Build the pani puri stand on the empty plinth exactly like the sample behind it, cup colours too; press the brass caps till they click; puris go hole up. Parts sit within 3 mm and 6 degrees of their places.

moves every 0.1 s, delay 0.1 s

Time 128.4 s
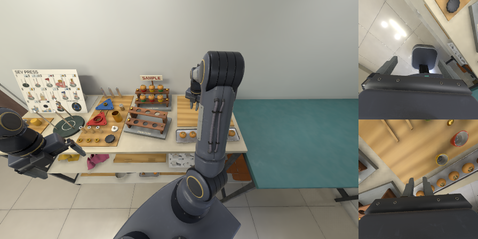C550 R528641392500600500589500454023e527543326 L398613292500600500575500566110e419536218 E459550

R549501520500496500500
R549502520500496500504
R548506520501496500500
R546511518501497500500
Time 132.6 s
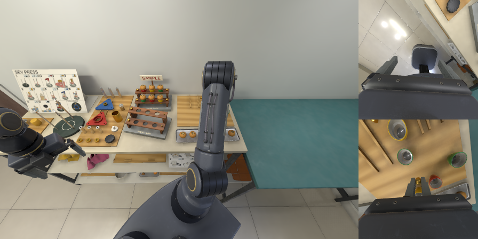C550 R551653404500600501594500466015e530554339 L398613292500600500575500566110e418536218 E459550

R449483484500497500500
R450484484500498500500
R450484485500498500500
R450484485500497500500
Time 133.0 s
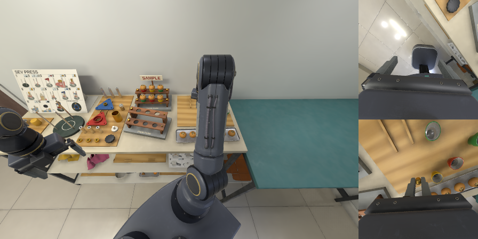C550 R529646397500600501595500470015e524546330 L398613292500600500575500566110e419536218 E459550

R450484484500497500500
R450484484500497501500
R449484484500497501500
R450484485500497500500
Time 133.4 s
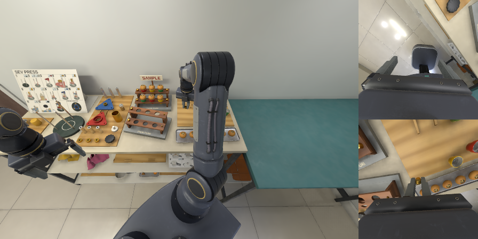C550 R507639391500600501596500474015e520542323 L398613292500600500575500566110e419536218 E459550

R450485485499497500500
R452489486500497500500
R458496487500498500500
R470504490
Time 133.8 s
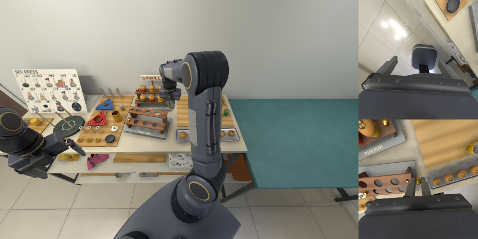C550 R485633385501600501598500478015e514541320 L398613292500600500575500566110e419536218 E459550

R482509494500499501500
R494507497
hold
R501500499
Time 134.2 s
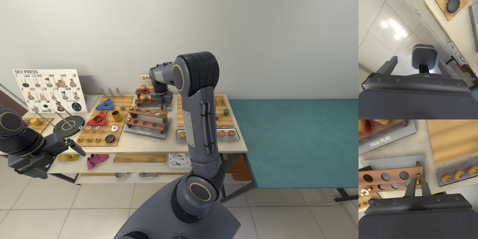C550 R476636382500600500598500479015e510541320 L398613292500600500575500566110e419536218 E459550

hold
hold
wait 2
R501499500
hold
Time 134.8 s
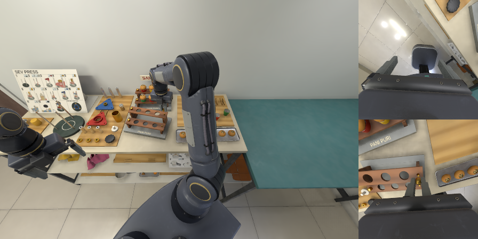C550 R476636382500600500598500479015e510542321 L398613292500600500575500566110e419536218 E459550

hold
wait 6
R501507498
R501515498
R501516499
